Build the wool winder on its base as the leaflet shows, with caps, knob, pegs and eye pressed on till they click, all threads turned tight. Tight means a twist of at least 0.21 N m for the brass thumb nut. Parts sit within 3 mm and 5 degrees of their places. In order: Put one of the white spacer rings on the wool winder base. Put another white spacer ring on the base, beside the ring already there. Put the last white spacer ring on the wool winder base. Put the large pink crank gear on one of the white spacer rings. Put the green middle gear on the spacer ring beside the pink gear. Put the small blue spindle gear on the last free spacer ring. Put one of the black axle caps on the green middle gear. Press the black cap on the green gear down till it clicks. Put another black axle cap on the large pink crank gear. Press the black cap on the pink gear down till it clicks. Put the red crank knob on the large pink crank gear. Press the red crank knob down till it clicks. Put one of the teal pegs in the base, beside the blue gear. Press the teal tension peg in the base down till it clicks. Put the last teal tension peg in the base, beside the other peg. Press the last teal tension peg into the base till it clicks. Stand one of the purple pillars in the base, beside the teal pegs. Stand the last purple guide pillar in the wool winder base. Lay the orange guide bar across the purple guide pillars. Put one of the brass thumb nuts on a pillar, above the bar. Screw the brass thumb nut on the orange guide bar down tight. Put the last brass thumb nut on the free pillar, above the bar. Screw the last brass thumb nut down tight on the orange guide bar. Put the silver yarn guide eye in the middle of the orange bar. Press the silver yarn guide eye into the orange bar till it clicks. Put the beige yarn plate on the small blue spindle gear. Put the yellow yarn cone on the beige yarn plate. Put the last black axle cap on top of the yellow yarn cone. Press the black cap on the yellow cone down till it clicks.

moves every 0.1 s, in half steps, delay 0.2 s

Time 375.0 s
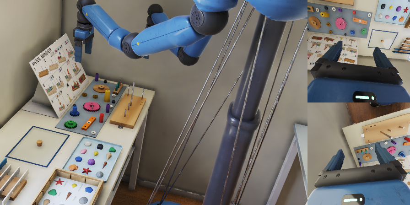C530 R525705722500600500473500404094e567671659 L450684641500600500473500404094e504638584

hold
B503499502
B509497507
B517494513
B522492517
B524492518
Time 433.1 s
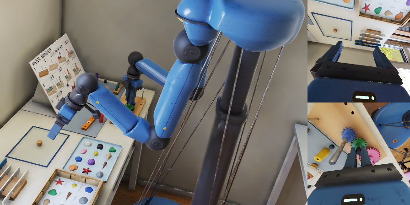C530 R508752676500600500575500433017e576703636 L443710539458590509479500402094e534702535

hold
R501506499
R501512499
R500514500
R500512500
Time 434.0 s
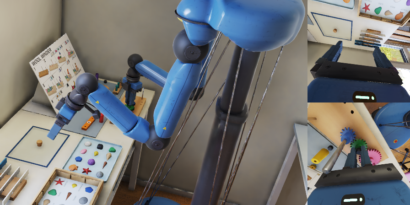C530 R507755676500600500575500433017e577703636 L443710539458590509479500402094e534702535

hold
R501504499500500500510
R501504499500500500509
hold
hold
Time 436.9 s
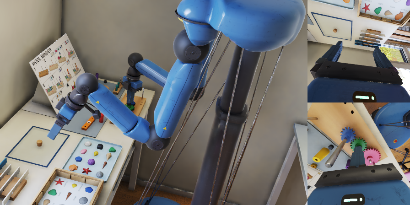C530 R508753676500600500575500433000e577703636 L443710539458590509479500402094e534702535

hold
R500532500
hold
R500530500
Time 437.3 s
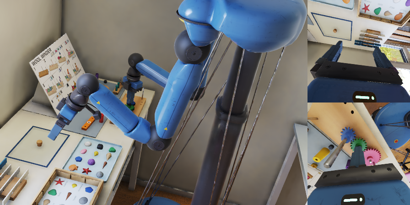C530 R508753676499600501575501433000e577703636 L444710539458590509479500402094e534702535

R500514500
R500496500499502499510
R497472503499512499506
R493454507500524500514
R481458518501542501500
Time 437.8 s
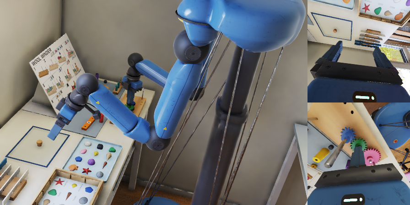C530 R507753676500600500574500433000e577703636 L443711539458590509479500402094e534703535

R467474530500558500514
R460496537500564500500
R462514538500566500527
R466524534499566501500
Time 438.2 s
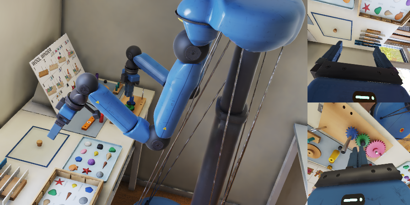C530 R503745679500600500551500414002e570703640 L443710539458590509479500402094e534702535

R467526532499568501500
R470528529500566500500
R470532529500566500500
R469540531501564501500
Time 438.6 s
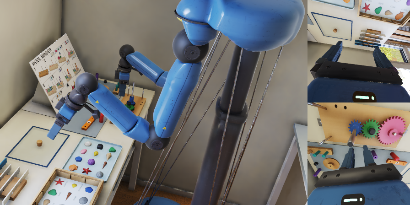C530 R495749687500600500502500400029e562703645 L443710539458591509479500402094e534702535

R469546531501558501500
R478544521500540500500
R489538509500522500500
R497522503
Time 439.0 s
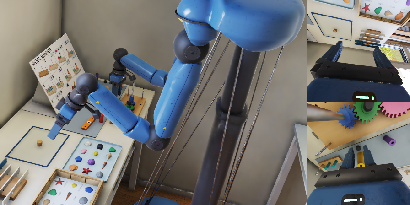C530 R488758694500600500456500410029e555702650 L443710539458590509479500402094e534702535

R500506500
hold
hold
R500510500
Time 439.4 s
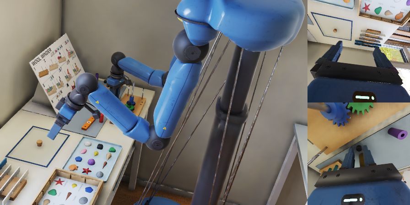C530 R487763695500600500447500415029e553701651 L443710539458590509479500402094e534702535

R500522500
R500522500
R500514500
R499506501
